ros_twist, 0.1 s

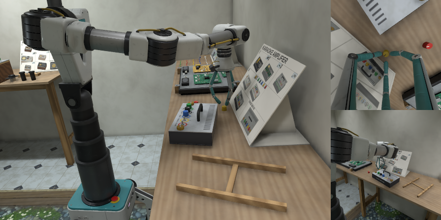R 629 94 41, 0 0 -100, -34 94 0, 30, tips 0 -21 199, 18 11 199, -19 11 199. Base. Camera 549 -999 471, -16 91 -38, 99 13 -9

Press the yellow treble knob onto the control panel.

twist: {linear: {x: -0.008, y: -0.005, z: -0.059}, angular: {x: 0.00, y: 0.00, z: 0.00}}
gripper: {position: 0.030}
thumb: {thumb_x: 0.000, thumb_y: 0.000, thumb_z: 0.000}
index: {index_x: 0.000, index_y: 0.000, index_z: 0.000}
middle: {middle_x: 0.000, middle_y: 0.000, middle_z: 0.000}
cmd_vel: {linear: {x: 0.000, y: 0.000}, angular: {z: 0.00}}
